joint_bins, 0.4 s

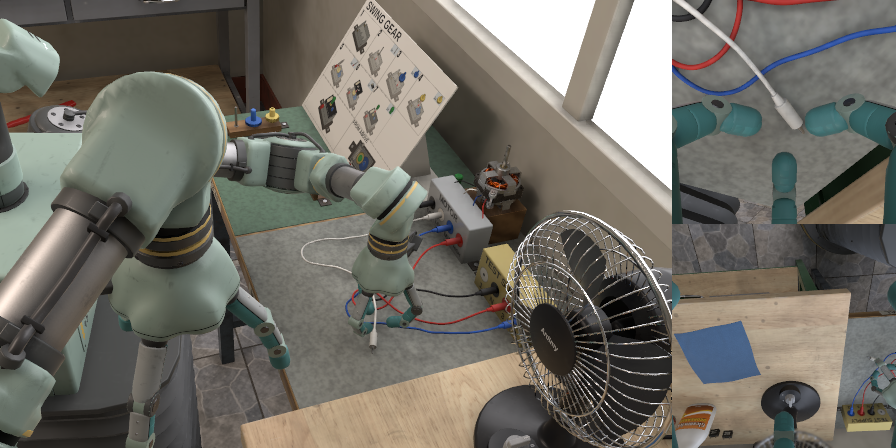R joints 167 54 -115 109 -97 149 106, 258 -302 396, -1 0 -100, 34 94 0, 142, tips 0 -82 147, 71 41 147, -71 41 147. L joints 71 18 -61 92 128 -138 -75, 515 59 37, -2 -10 -99, 97 -24 0, 33, tips 0 24 133, 21 -13 133, -21 -12 133. Torso joints 302. Camera 314 -678 881, 13 75 -65, 99 -11 7

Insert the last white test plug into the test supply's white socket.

128 128 128 128 128 128 128 255 128 128 128 128 128 128 128 128 128 121 129 128 131 120 131 130 43 128 124 128 124 131 128 132 130 128 128
